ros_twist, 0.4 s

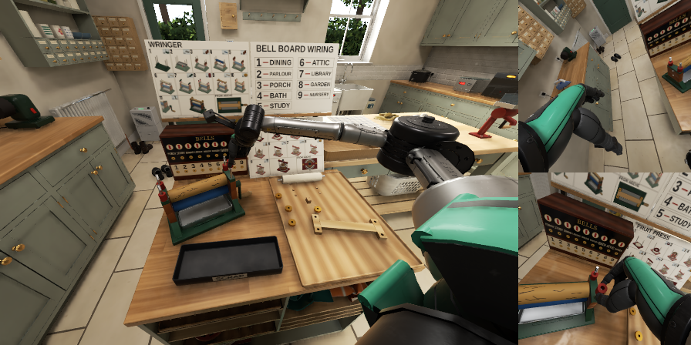R 579 -210 244, 15 28 -95, 89 -46 0, 7, tips 15 31 124, 16 60 126, 6 45 63, -10 42 56, -22 41 51. L 420 337 505, 0 0 -100, -100 0 0, 96, tips 15 12 123, 21 -106 124, 4 -106 125, -13 -107 122, -28 -104 102. Base. Head -29 35. Camera 90 -43 572, 70 -40 -59, -49 -87 1

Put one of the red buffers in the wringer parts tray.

right_twist: {linear: {x: -0.001, y: -0.032, z: 0.072}, angular: {x: 0.00, y: 0.00, z: -0.04}}
right_gripper: {position: 0.000}
right_thumb: {thumb_x: 0.000, thumb_y: 0.000, thumb_z: 0.000}
right_index: {index_x: 0.000, index_y: 0.000, index_z: 0.000}
right_middle: {middle_x: 0.000, middle_y: 0.000, middle_z: 0.000}
right_ring: {ring_x: 0.001, ring_y: 0.004, ring_z: -0.002}
right_little: {little_x: 0.000, little_y: 0.000, little_z: 0.000}
left_twist: {linear: {x: 0.000, y: 0.000, z: 0.000}, angular: {x: 0.00, y: 0.00, z: 0.00}}
left_gripper: {position: 0.096}
left_thumb: {thumb_x: 0.000, thumb_y: 0.000, thumb_z: 0.000}
left_index: {index_x: 0.000, index_y: 0.000, index_z: 0.000}
left_middle: {middle_x: 0.000, middle_y: 0.000, middle_z: 0.000}
left_ring: {ring_x: 0.000, ring_y: 0.000, ring_z: 0.000}
left_little: {little_x: 0.000, little_y: 0.000, little_z: 0.000}
cmd_vel: {linear: {x: 0.000, y: 0.000}, angular: {z: 0.000}}
head: {pan: 0.00, tilt: 0.00}
